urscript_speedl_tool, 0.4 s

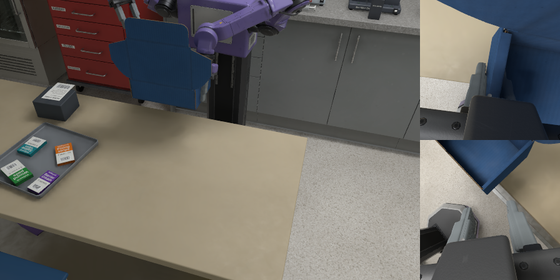R -287 563 1337, 34 83 -44, -79 0 -62, 44. L -34 745 1118, -12 92 -38, -95 0 31, 13. Base. Camera 1716, 0 64 76, 100 0 0

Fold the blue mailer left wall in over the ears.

speedl(in_tool([-0.001, 0.001, -0.002, 0.00, 0.00, 0.00]), a=5) # right
rq_move(135) # right
speedl(in_tool([0.002, 0.003, 0.001, 0.00, 0.00, 0.00]), a=5) # left
rq_move(239) # left
set_base([-0.137, 0.013, -0.481])
